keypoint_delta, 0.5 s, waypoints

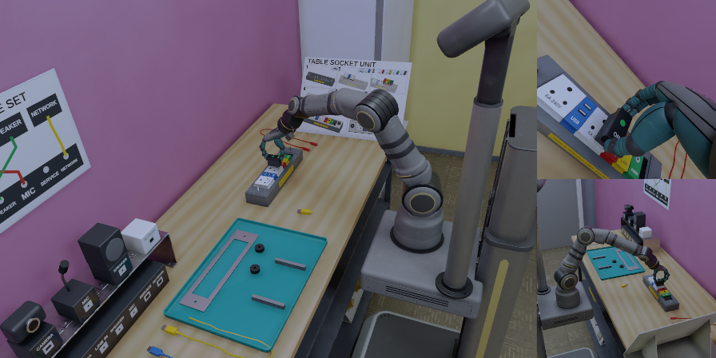R -59 800 1327, 0 100 0, -90 0 43, 44, tips 12 11 105, 17 67 106, 4 68 105. Base. Camera 900, -5 56 83, 100 10 0

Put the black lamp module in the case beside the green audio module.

R501500501486500507513500494t501518497i499488499m499494499 B502396503
